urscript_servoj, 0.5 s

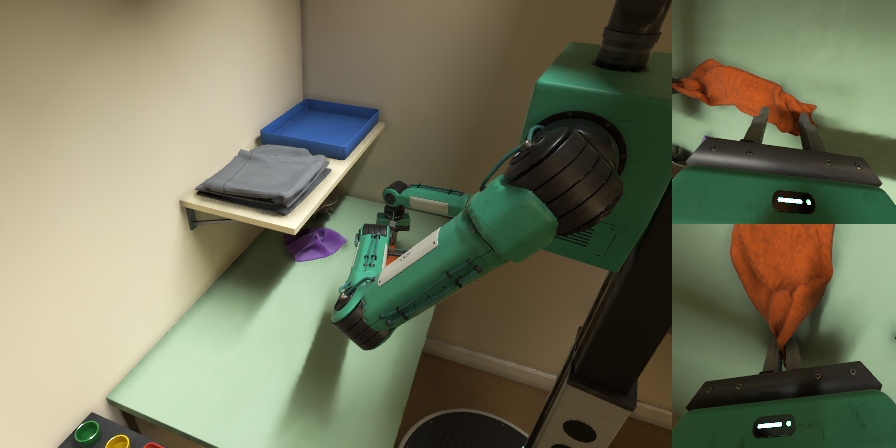R joints 13 9 1 68 9 -81 54, 544 -342 13, 0 0 -100, 85 52 0, 6. L joints 36 13 -79 81 42 -63 77, 465 -71 80, 5 -29 -96, -16 94 -29, 44. Torso joints 920. Base. Camera 63 836 953, 43 -71 -56, -85 -53 2
servoj([0.2299, 0.1568, 0.0122, 1.1809, 0.1514, -1.4159, 0.9477]) # right
rq_move(241) # right
servoj([0.6290, 0.2244, -1.3761, 1.4206, 0.7383, -1.1018, 1.3375]) # left
rq_move(152) # left
set_torso([0.920])
set_base([0.000, 0.000, 0.0000])

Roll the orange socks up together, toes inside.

servoj([0.2167, 0.1597, -0.0004, 1.2289, 0.1424, -1.4375, 0.9414]) # right
rq_move(243) # right
servoj([0.5854, 0.4492, -1.2896, 1.7299, 0.7724, -0.9951, 1.3735]) # left
set_torso([0.919])
set_base([0.000, 0.000, 0.0004])
